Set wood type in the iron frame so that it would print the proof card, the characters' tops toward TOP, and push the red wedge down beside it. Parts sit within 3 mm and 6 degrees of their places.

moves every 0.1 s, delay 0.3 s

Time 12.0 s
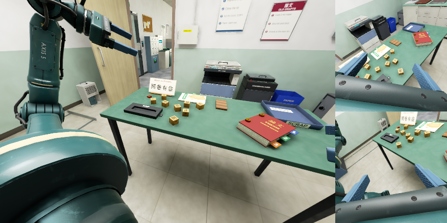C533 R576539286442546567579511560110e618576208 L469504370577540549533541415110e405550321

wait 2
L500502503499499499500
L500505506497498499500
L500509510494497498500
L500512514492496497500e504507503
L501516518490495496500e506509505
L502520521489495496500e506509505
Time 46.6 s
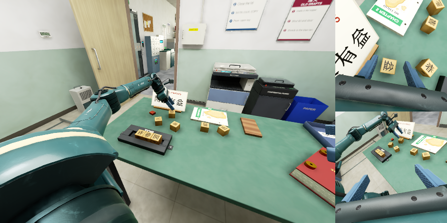C533 R576539286442546567579511560110e618576208 L510593408558582498496500400062e444550343

L499515500
L498523500
L499527500
L500523500
L500514500
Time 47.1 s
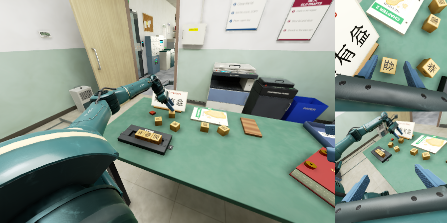C533 R576539286442546567579511560110e618576208 L510596408558582498497500400062e443551343

L500506500
hold
hold
L500500500500499500460
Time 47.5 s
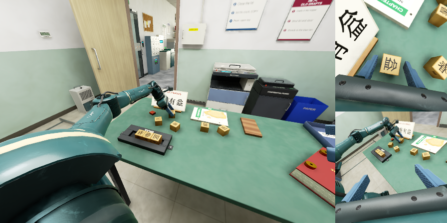C533 R576539286442546567579511560110e618576208 L509605408558582498497500400062e444555342

L500500500500499500460
L500501500500500500460
L500500500500500500460
L500500500500500500490
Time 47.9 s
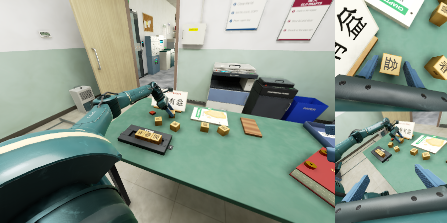C533 R576539286442546567579511560110e618576208 L510605408558582499498500400056e443555342

L500500500500500500490
L500500500500500500490
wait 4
L500490500
L499478499500499500500
L496464496500493500500
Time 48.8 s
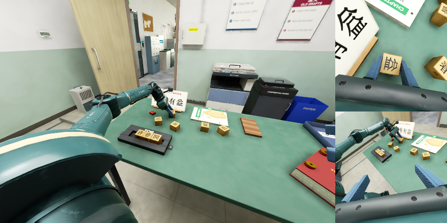C533 R576539286442546567579511560110e618576208 L509605408558582499498500400042e443555342

L490459493500485500500
L485468489500477500500
L482484485499471500500
L481495483499468499500
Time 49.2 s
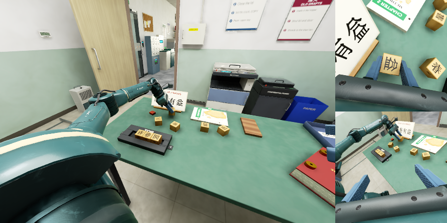C533 R576539286442546567579511560110e618576208 L509597407558582501502500400042e440552341

L480498483499467499500
L479499483499467500500
L479499483499468500500
L478499483499468500500
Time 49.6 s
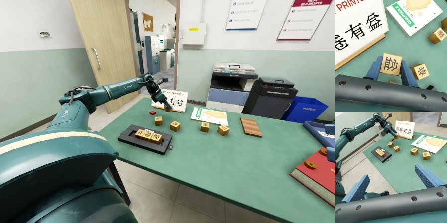C533 R576539286442546567579511560110e618576208 L502588402553582524541501409042e422548334

L478500483499467500500
L478499483500467500500
L477499482500467500500
L476499482499467500500
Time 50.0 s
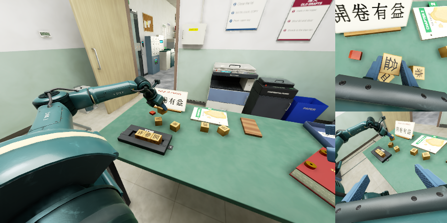C533 R576539286442546567579511560110e618576208 L492587395536582545578500437042e411546327

L476499481499466500500
L476499481500467500500
L476500480500467500500
L476500480499467500500
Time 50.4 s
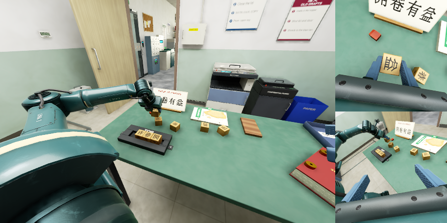C533 R576539286442546567579511560110e618576208 L483587388511581557598500480042e409545324

L477499479499467500500
L477499478499467501500
L478499478499468501500
Re500500501 L482499482499473500500e506498505
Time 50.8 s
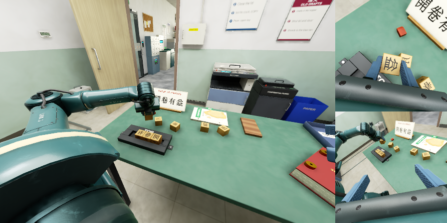C533 R576539286442546567579511560110e618576208 L473586379484581556596499528042e410545325

L487500486499480500500e504497503
L489500488500483500500e503499502
Re500501500 L490500489500484500500e502494501
Re500501500 L490500490499486500500e501488501
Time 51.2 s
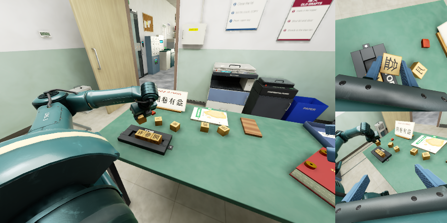C533 R576539286442546567579511560110e618576208 L464586370462582543575500567042e412546327

Re500501500 L491499490499487500500e500486500
Re500501500 L491501490500487500500e500487500
L492501490500487500500e499487498
L492501491500488500500e501490499
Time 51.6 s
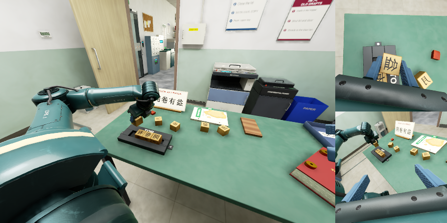C533 R576539286442546567579511560110e618576208 L459585366453582533557500582042e413543328

L493507492500490500500e501493499
L495515494499492501500e500500501
L498512497e500502501
L499506499500498500500e499502500
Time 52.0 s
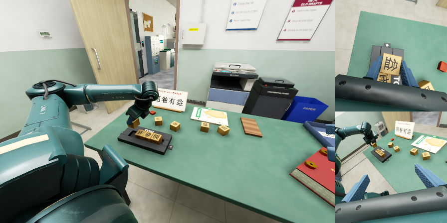C533 R576539286442546567579511560110e618576208 L456586362448582524541499591042e413538327

Le498500499
hold
hold
L500506500
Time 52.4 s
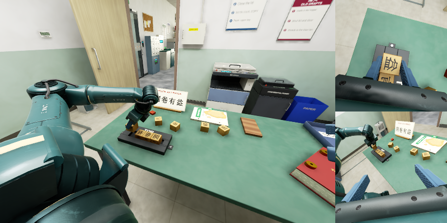C533 R576539286442546567579511560110e618576208 L455590360445581520534500594042e413538328

L500513500
L500517500
L501518499
L501517499
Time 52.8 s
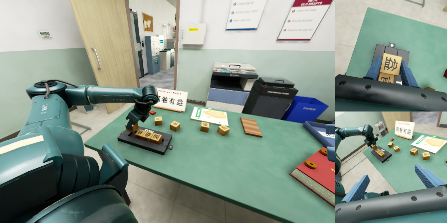C533 R576539286442546567579511560110e618576209 L455591360446582520534500594042e413538328

L501515500
L500512500
L500509500e500505501
L500505500
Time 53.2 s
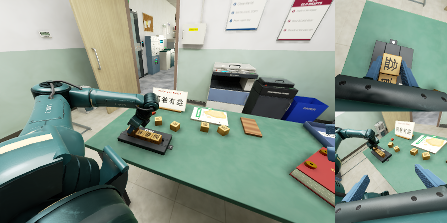C533 R576539286442546567579511560110e618576209 L455598360445581520534500594042e414538329

L500502500
hold
hold
L500501500500500500515
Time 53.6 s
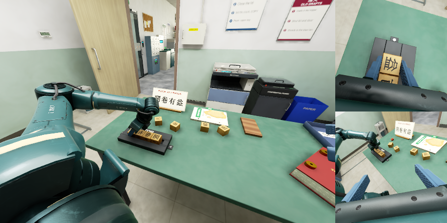C533 R576539286442546567579511560110e618576209 L455602360445581520534500594042e414540329

hold
hold
hold
hold
hold
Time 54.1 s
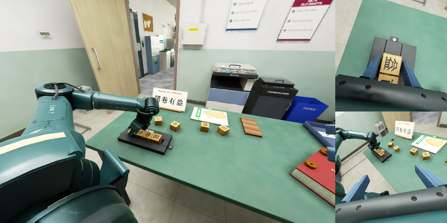C533 R576539286442546567579511560110e618576208 L455603360445581520534500594054e415540329

L500490500
L501480502
L504471513500502500500
L509468526500505501492
L514480539500508501500
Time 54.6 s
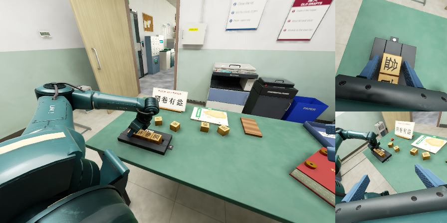C533 R576539286442546567579511560110e618576208 L455601360445581520534500594057e414540329

L518495549500509501500
L519504554501509501500e530486516
L520506554501510500500
L520505555501510500500
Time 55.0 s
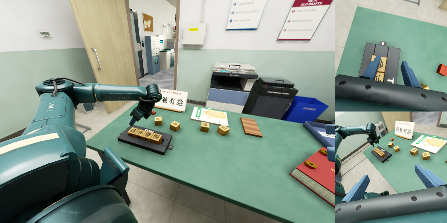C533 R576539286442546567579511560110e618576209 L458590370446581523540500592049e418536331

L520506554501510500500
L520507554501511501500
L519506552501510501500
L516504542501508500500
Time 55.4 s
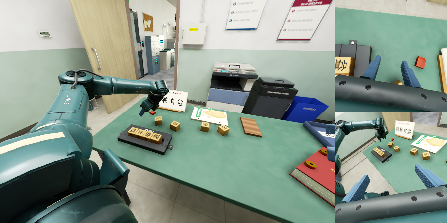C533 R576539286442546567579511560110e618576209 L466592392449581530552501586049e431532338

L511503529502506500500
L505502514
L502501505
hold
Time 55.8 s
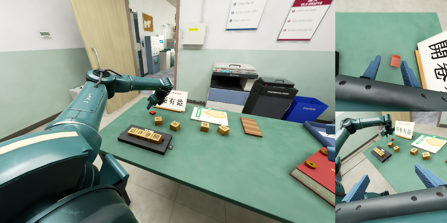C533 R576539286442546567579511560110e618576208 L474594413453580537562501578049e446533343

L500501500
hold
hold
L499508500
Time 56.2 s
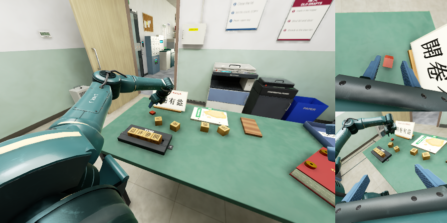C533 R576539286442546567579511560110e618576209 L475594416454579539565500576049e449534343

L499517499
L499528499
L499533499e504510501
L499527499499500499500e504507501
L500517500
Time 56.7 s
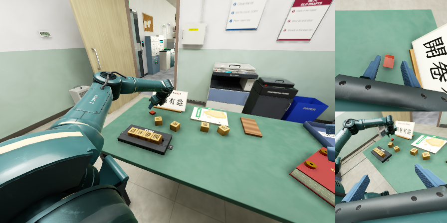C533 R576539286442546567579511560110e618576209 L475598416454579539564500576049e449535343

L500508500
hold
hold
L500499500500500500460
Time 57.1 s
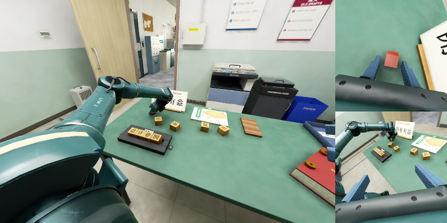C533 R576539286442546567579511560110e618576208 L475609416454580539565500576049e451539344

L500500500500500500460
L500500500500500500460
L500500500500500500462
hold
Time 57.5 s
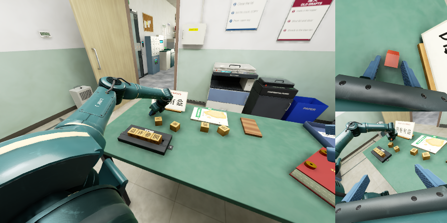C533 R576539286442546567579511560110e618576208 L475609416454580539565500576047e451539344

hold
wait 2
L500490500
L501478499500501500500
L502463497499504499500
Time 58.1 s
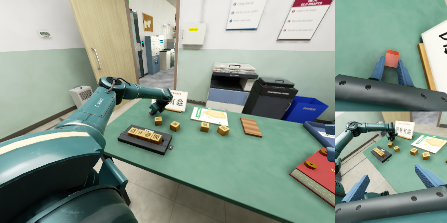C533 R576539286442546567579511560110e618576208 L475609416454580539565500576029e451539344

L504454493497509497500
L508461485493517494500
L511475478489524491500
L511489475487527491500
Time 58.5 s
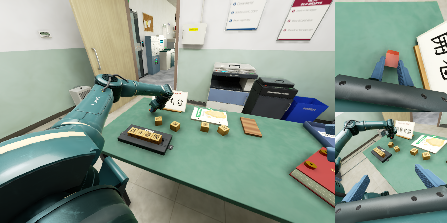C533 R576539286442546567579511560110e618576208 L475601415456581539566500575029e448536343

L512497474486528492500
L512501474485528494500
L511501473484528495500
L510501472484528497500
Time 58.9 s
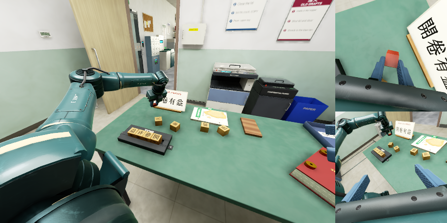C533 R576539286442546567579511560110e618576208 L479589408477590538586500551029e434532339

L509501472484528498500e497498498
L508500472484528500500
L507499472484528502500
L507500472484528504500
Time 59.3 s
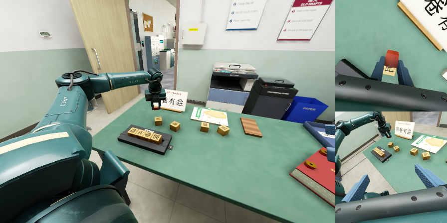C533 R576539286442546567579511560110e618576208 L484589396497597522599500512029e427534336

L506500472485528505500
L504499473486528507500
L503499473486528508500
L504498474487528509500
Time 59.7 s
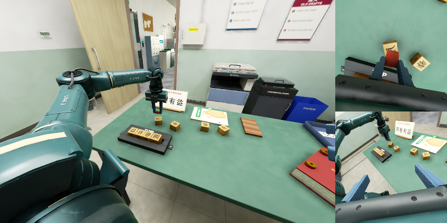C533 R576539286442546567579511560110e618576209 L487589384499600499596500471029e429532337

L503498474488528511500
L502498475489528512500e523492506
L502499476490527513500
L502498477492527514500
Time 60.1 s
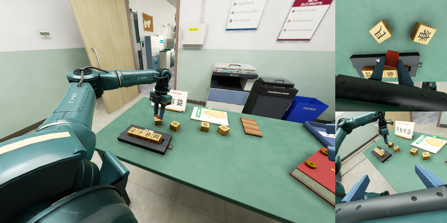C533 R576539286442546567579511560110e618576209 L489588373484597482576500435029e436531339

L502498477494528515500
L503497479495528515500e526490502
L503497479496528515500e528485500
L503496480498527516500e527486499
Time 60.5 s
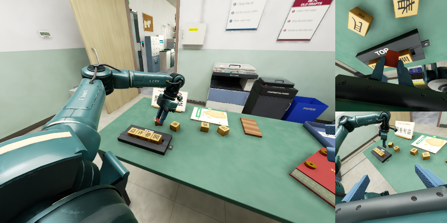C533 R576539286442546567579511560110e618576208 L490588362458589480543500410029e445529342

L503496481500527516500e527488498
L504498482501527515500e528489497
L505500483502525514500e529489496
L503507488502518510500e526490495
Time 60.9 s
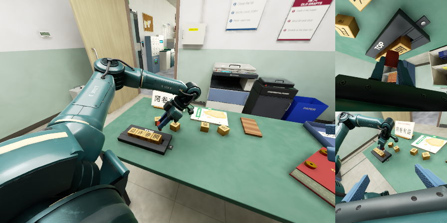C533 R576539286442546567579511560110e618576209 L492586353435576498503500400029e456524342

L502514494502509505500e521493496
L501512498501503502500e512497498
hold
L500501500
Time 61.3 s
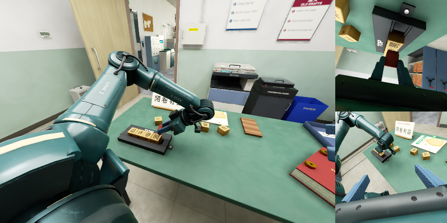C533 R576539286442546567579511560110e618576209 L493587346425561525468500405029e468519340

hold
L500501500
L502506499
L504512497500501499500
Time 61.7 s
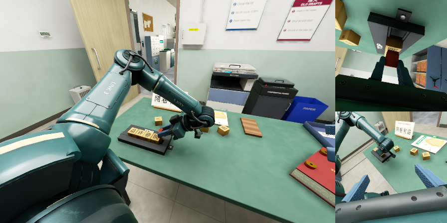C533 R576539286442546567579511560110e618576208 L494590346424559528466500406029e471519340

L504517498
L502519499
L500518500
L500516500
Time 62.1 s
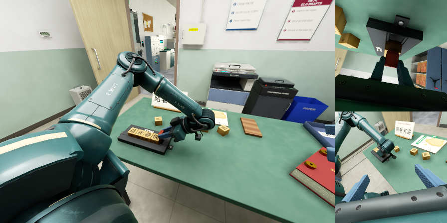C533 R576539286442546567579511560110e618576208 L495594345425560528465500406029e473520340

L500515500
L500516500
L499519500
L499517500
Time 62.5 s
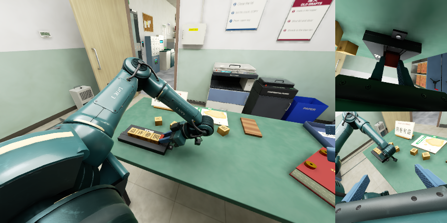C533 R576539286442546567579511560110e618576209 L495600345425559529465501406029e475524341

L499513500
hold
hold
L499508500
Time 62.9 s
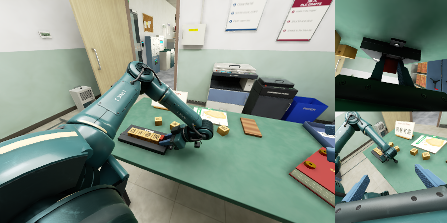C532 R576539286442546567579511560110e618577209 L495604346424558529465501406029e477527342

L499505500
L499503500
L499502500499500498517
hold
hold
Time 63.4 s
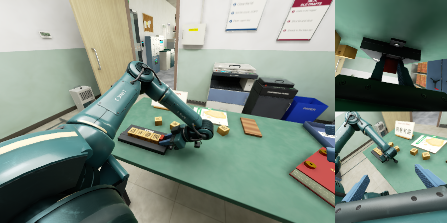C533 R576539286442546567579511560110e618576209 L495603345424558529465500406029e477527341

hold
L499501498
L499494499
L500484499
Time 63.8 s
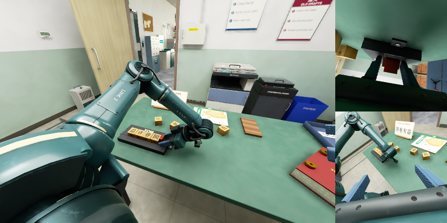C533 R576539286442546567579511560110e618576208 L495603346425559529465500406045e477527341

L504471498
L509462496500500500534e499478493
L518459494e507475490
L523461492e517471485
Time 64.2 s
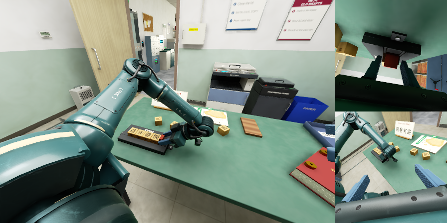C533 R576539286442546567579511560110e618576208 L495599345425560528465500406046e476525341

L520470493e517477486
L514480495e511486490
L507491498500499500500
L502497499
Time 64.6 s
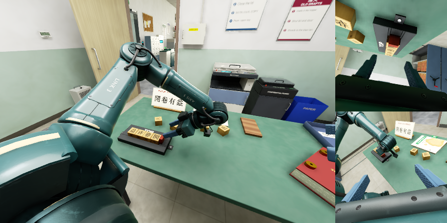C533 R576539286442546567579511560110e618576208 L503583342425560529464500407072e478514337

hold
hold
L493506503500500500460
L486512505500500500460
L479517507500500500460
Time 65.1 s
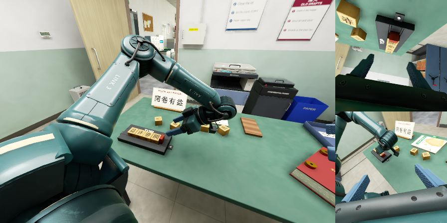C533 R576539286442546567579511560110e618576209 L506579341425560528465500406080e481510334

L477519508500500500460
L480519507500500500460
L485518505500500500460
L491516503500500500461
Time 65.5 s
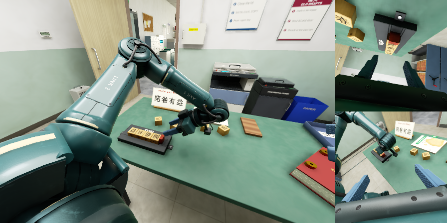C533 R576539286442546567579511560110e618576209 L500583343425560528465500406057e477512336

L496514501
L500508501
hold
hold
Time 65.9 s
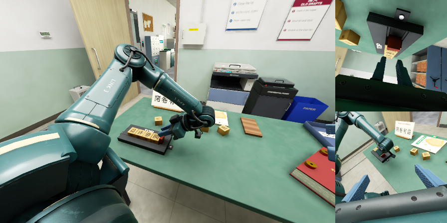C533 R576539286442546567579511560110e618576209 L494590345425560528465500406021e473516339

hold
L500504500
L500509500
L500511500
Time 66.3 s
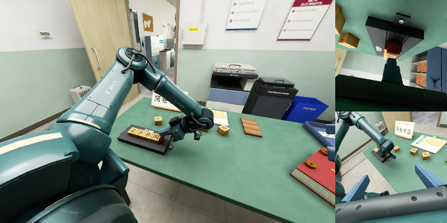C533 R576539286442546567579511560110e618576209 L494593346425560528465500406000e473517339

L500511500
L500513499
L499517500
L498520501
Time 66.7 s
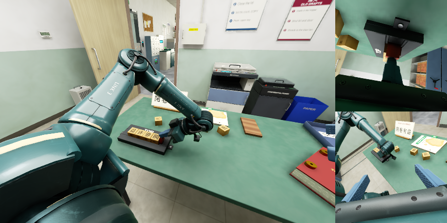C533 R576539286442546567579511560110e618576209 L494595346425559528465500406000e474519339

L497522502
hold
hold
L496515501
